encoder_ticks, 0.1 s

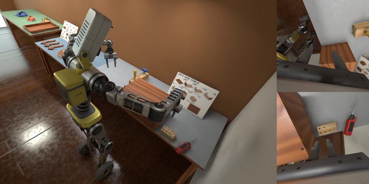R joints 98 77 -111 89 -91 78 9, 415 -483 967, 0 -5 -100, 5 -100 5, 23. L joints 97 60 -100 101 -67 81 103, 418 233 1033, -14 -32 -94, 91 -42 0, 60. Torso joints 478. Base. Camera -301 -732 1780, 58 48 -66, 70 -71 9
3165,2923,790,3059,1016,2940,2154,23,3152,2730,915,3194,1281,2964,3225,60,478,0,0,2048

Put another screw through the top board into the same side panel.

3088,2888,778,2949,1043,2848,2073,23,3152,2730,915,3193,1281,2965,3224,60,478,0,0,2048
